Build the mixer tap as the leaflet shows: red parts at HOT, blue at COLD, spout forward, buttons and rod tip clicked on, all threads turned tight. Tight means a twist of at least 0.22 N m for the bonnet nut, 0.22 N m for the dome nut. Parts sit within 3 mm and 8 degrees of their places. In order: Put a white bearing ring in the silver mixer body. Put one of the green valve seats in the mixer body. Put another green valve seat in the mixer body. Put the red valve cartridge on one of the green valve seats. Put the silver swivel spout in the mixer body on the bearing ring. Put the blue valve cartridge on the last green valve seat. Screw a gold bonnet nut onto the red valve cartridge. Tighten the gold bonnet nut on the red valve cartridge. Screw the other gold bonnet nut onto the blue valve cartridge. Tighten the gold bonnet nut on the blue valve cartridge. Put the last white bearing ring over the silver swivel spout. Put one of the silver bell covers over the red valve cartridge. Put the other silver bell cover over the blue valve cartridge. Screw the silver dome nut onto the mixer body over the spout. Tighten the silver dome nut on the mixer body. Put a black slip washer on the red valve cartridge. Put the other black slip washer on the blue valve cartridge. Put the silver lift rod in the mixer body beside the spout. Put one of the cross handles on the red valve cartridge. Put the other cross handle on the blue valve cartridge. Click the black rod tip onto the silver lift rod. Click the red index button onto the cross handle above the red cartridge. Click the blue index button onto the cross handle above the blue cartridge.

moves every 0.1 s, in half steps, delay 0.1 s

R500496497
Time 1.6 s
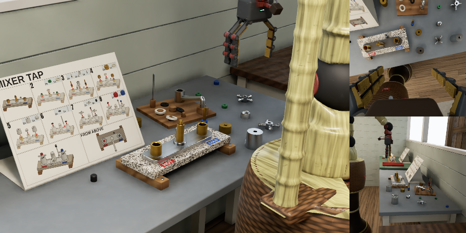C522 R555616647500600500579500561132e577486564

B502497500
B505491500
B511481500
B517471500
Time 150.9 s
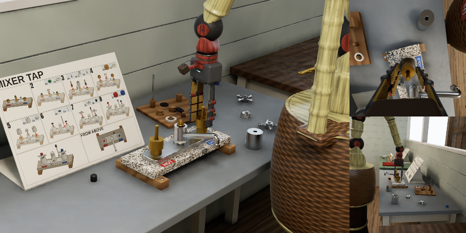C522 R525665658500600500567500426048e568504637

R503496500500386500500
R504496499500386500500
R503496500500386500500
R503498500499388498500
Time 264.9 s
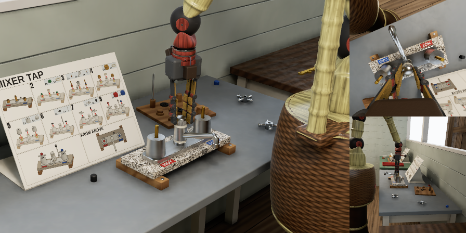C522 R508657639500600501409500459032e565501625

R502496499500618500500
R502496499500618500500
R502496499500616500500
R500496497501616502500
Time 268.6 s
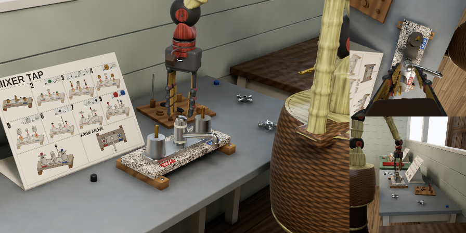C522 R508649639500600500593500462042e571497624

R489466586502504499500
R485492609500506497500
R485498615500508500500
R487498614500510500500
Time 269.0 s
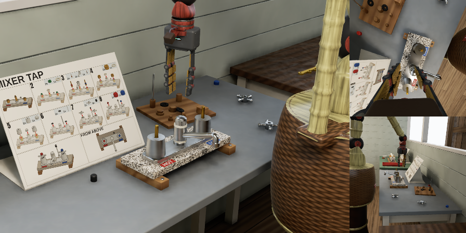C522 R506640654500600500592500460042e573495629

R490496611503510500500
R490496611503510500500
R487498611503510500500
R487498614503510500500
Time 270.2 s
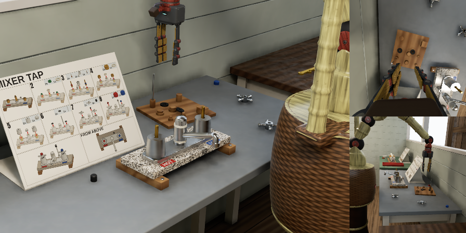C522 R497640721501600499582499442043e561513665

R496562554
R501592523
R502602506
R503604497501500502500
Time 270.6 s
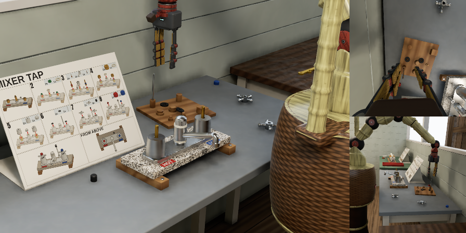C522 R495651738501600499580499440043e556524675

R503594497
R505578496
R505558496
R502534499
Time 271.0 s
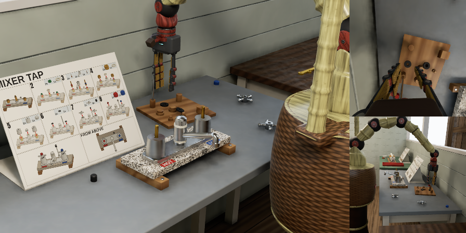C522 R495671738501600499580499440042e552536679

R503520497
R502506499
hold
hold
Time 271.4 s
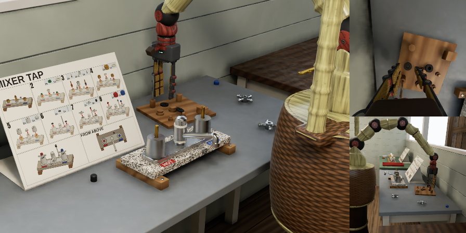C522 R495677738501600500580499440042e551539680

hold
R503512497500500500497
R503526497
R503532497
R503524500
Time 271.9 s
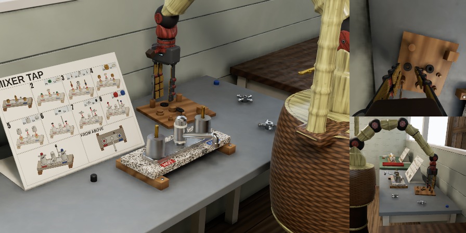C522 R495680737501600500580499440042e550541681

R503518500
R503512500
hold
R502500499
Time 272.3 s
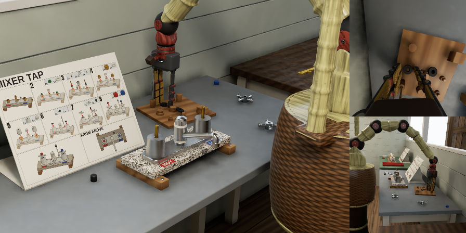C522 R495684737501600500580499440039e549544682

hold
hold
R503498497500500500461
R503496497
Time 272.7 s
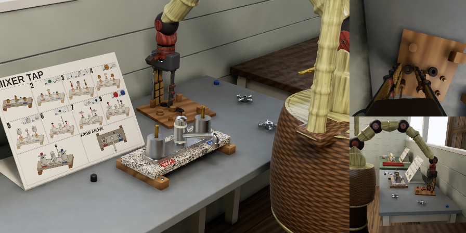C522 R495684737500600500580500440039e549544682

hold
hold
hold
R504496499
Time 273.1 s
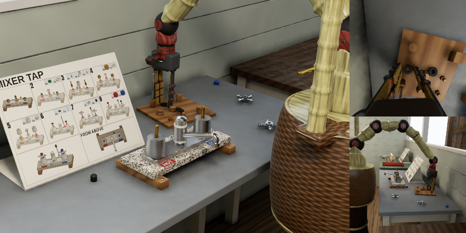C522 R494684737500600500580500440036e549544682

hold
hold
hold
R503474500
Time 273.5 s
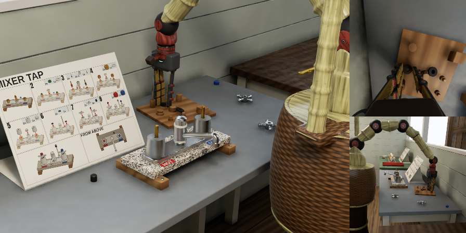C522 R495684737500600500580500440027e549544682

R503448500
R501416502
R503400497
R502386499
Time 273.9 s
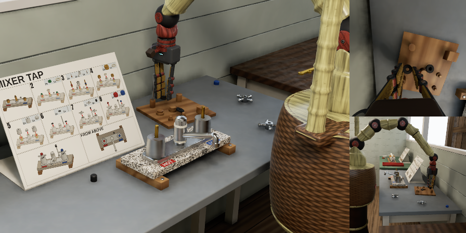C522 R495676737500600500580500440027e551538680

R502384499
R502384499
R501388489
R501408457499494498500
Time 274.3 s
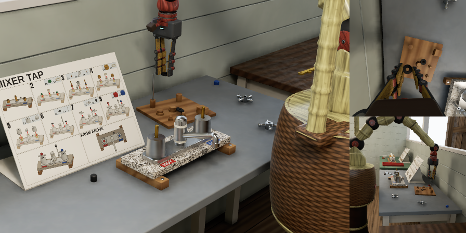C522 R495653737500600501580500440027e556524674

R501434423500484500500
R501466399499474498500
R502484391499468498500
R501496394497464500500
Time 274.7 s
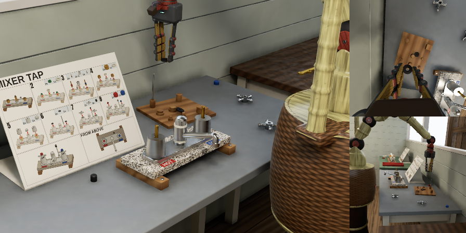C522 R494639724500600501586501448027e560513664

R500498401497462500500
R502498407497460500500
R503498411497462500500
R503496414498462501500
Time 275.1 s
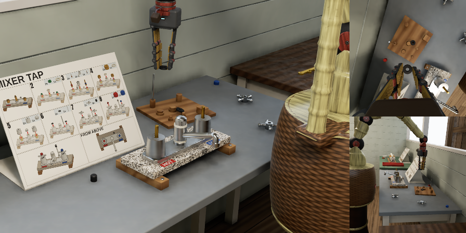C522 R494639703500600501596500473027e562507653

R502496416498462501500
R499496419500462500500
R499496419499462498500
R499498419497462500500
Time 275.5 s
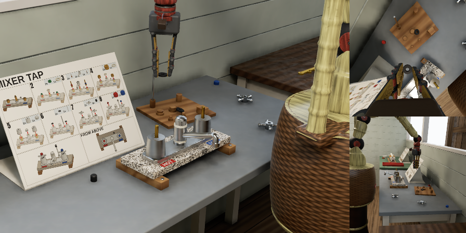C522 R493639685500600501600500500027e563503644

R502496419497462500500
R504496418498462501500
R502496416498462501500
R501496415500462500500
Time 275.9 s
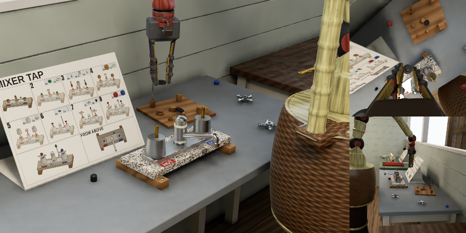C522 R493639670500600500597499524027e565500636

R501496412499462498500
R500496408497462500500
R501498402497462500500
R500496395498462501500
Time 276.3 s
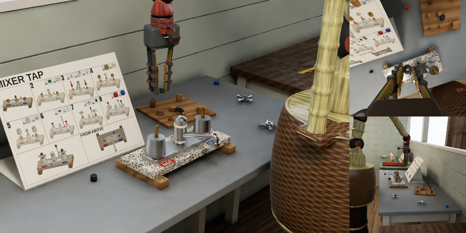C522 R492639650500600501585499553027e566498628

R502498391498466501500
R501510399498474501500
R501522415497482500500
R503536445497490500500
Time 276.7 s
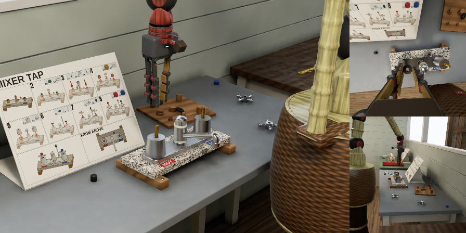C522 R492640628500600501570499571027e566497619

R501542473
R504536492
R502520499
hold
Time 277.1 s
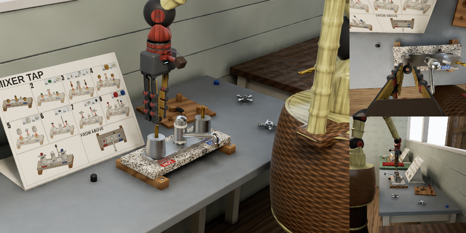C522 R492648621500600500567500575027e561501616

R504498499
hold
hold
R503498500
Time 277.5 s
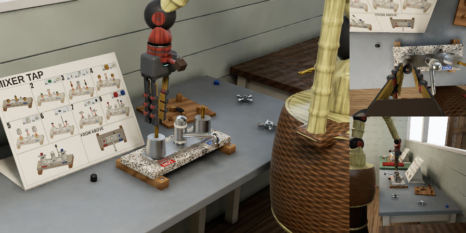C522 R492649620500600500567500574027e561501616

hold
hold
hold
R504502499
R506508500
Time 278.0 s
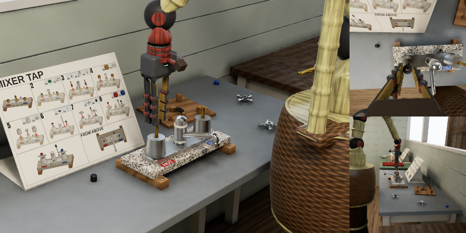C522 R492649621500600500567500574027e561501616

R506512500
R503510500
R503508500
R503506500
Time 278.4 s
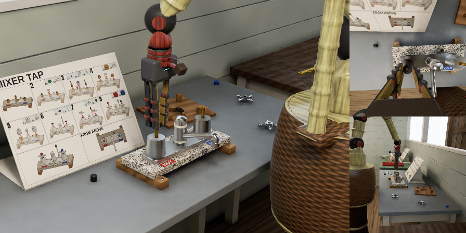C522 R492652621500600500567500574027e559502616

R503504500
hold
R503496500
hold
R503498500
R503508500
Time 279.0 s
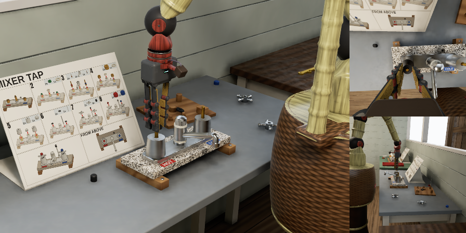C522 R492653621500600500567500574027e558503616

R503520500
R503528500
R503528500
R504520499
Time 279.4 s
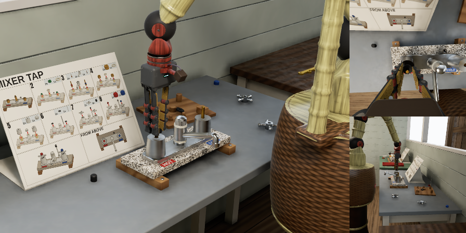C522 R492657621500600500567500574027e556505617

R504512499
R504504499
hold
hold
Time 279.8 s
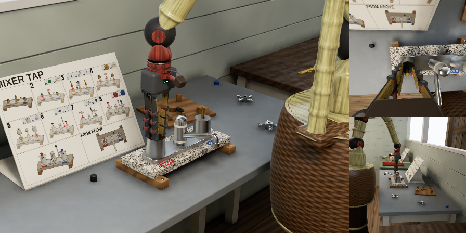C522 R492660621500600500567500574027e554507617

R503502500500500500511
hold
hold
hold
hold
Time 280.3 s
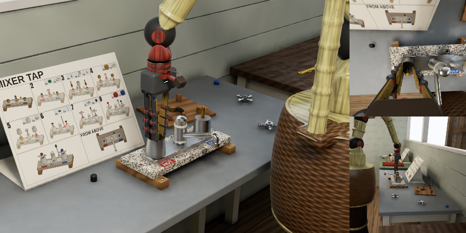C522 R492661621500600500567500574031e554507617

hold
hold
hold
R504478499
R504452499
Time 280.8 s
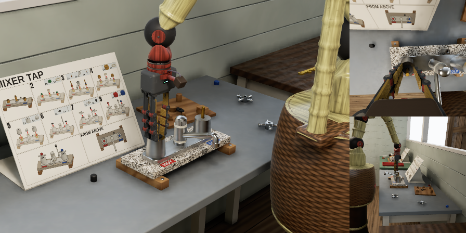C522 R492661621500600500567500574037e554507617

R503418500
R504402505500502500500
R506412526500510500500
R510442552499520498500
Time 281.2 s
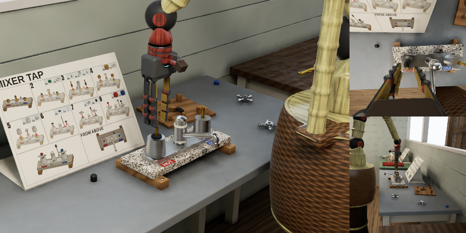C522 R492647621499600500567500574038e563500616

R511472569500530497500
R510488570502536499500
R512498563502540499500
R514496556500540500500
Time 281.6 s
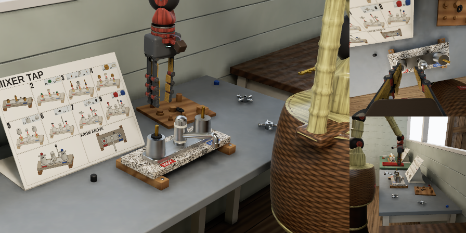C522 R494640633500600500580500560038e567497621

R514496554500540500500
R513496552503538500500
R512498551503538500500
R509498548502538499500
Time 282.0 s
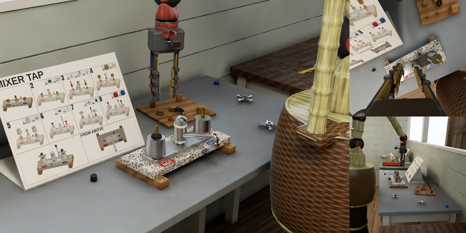C522 R496640645500600499594500535038e568497626

R510496546500540500500
R511496543500540500500
R511496543503538500500
R511496543503538500500
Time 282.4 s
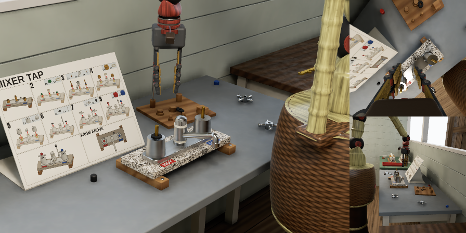C522 R497640654500600499600500507038e568497630

R508496543501538502500
R509496542500540500500
R509498542500538500500
R508498540502538499500
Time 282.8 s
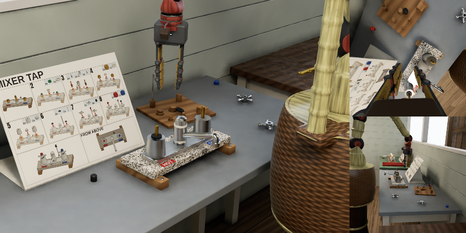C522 R499640664500600499598500480038e568498634

R508496540503538500500
R508496540503540500500
R511496541501540502500
R511496541500538500500
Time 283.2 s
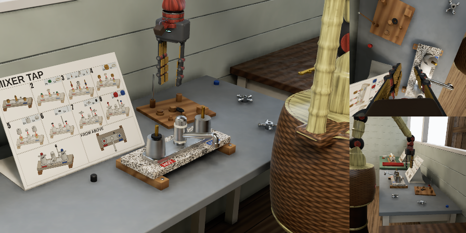C522 R500640672500600500588500453038e568499638

R511496541500538500500
R509498542500538500500
R509498542500538500500
R509496542502538499500
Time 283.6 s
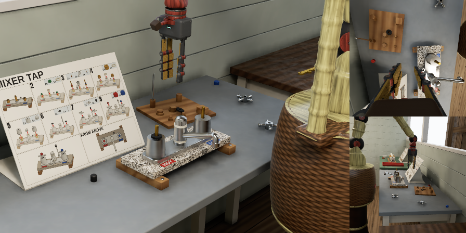C522 R502640681500600499572499431038e568500642

R509496542503540500500
R509496542503540500500
R509496542501538502500
R509496545500538500500
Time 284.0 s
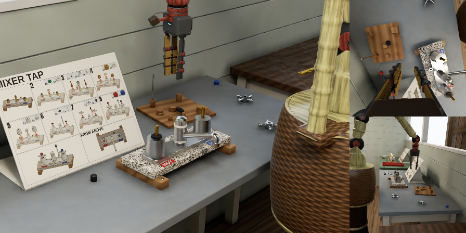C522 R503640690500600500549500413038e568501646

R510498546500538500500
R510498549500538500500
R510496549503538500500
R512496551503540500500
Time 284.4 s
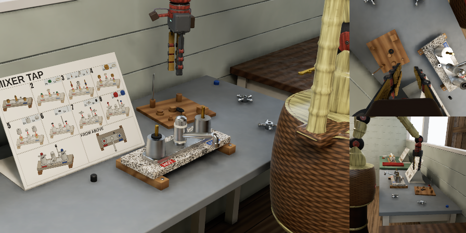C522 R505640699500600499524499403038e568503651

R511496553500540500500
R512498558500538500500
R513498565500538500500
R513502568503538500500
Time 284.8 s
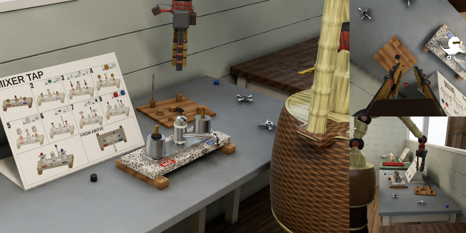C522 R506640711500600499496499400038e568505657

R512526561503530500500
R512558545503518500500
R509590523500508500500
R504604507
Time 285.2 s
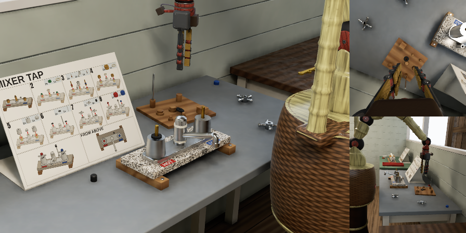C522 R509646723500600500475500403038e566511665

R503606497
R505596496
R505578496
R503558497
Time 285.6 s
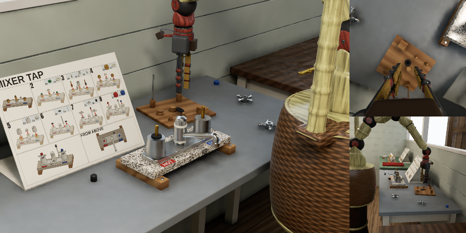C522 R509667724501600499473499404038e560523672

R503536497
R503522497
hold
hold
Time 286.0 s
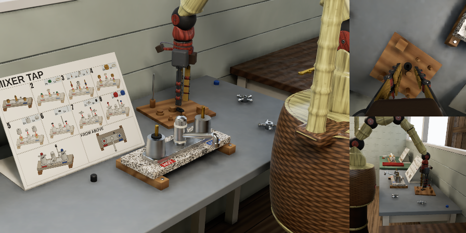C522 R509676724500600500474500404038e557529674

R503496500
hold
R503498500500500503497
R507498499501496510500
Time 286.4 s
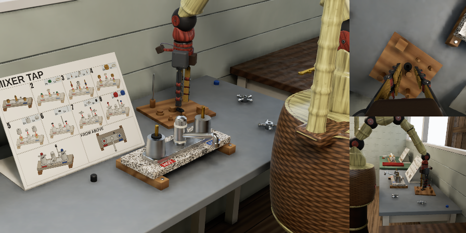C522 R509677724500600500474500403038e557529675

R512498498500492518500
R514498498499488524500
R511496501499488527500
R510498502499488527500
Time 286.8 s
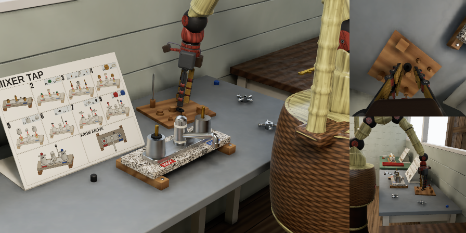C522 R510677724487599499480497402035e562527675

R508500501501488526500
R507504499501490526500
R504508499502490524500
R499516498501492517500
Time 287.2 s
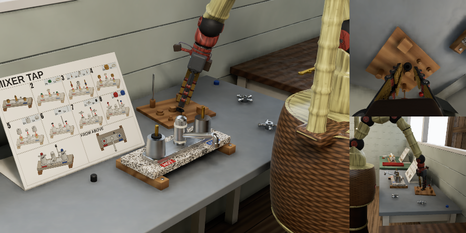C522 R511678724470595498489495401035e569527676

R494520500
R492520499500500503500
R493516498
hold
